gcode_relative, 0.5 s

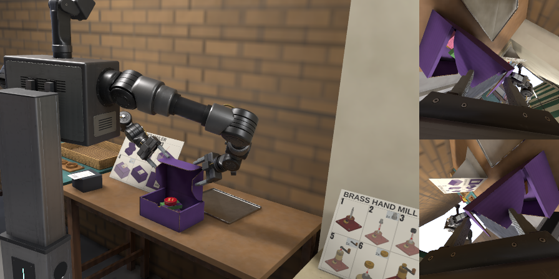R 423 -353 226, 23 82 -52, -49 -36 -80, 84. L 473 -151 228, -18 -84 -51, 27 -54 80, 66. Base. Camera -987 -1004 787, 89 38 -25, 40 -91 5

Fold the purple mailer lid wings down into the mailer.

T1 G91 G1 X12.8 Y-5.9 Z-6.1 A8.8 B10.9 C-5.3 S84.6
T2 G91 G1 X12.7 Y-1.0 Z-5.9 A-2.5 B13.3 C5.8 S85.3
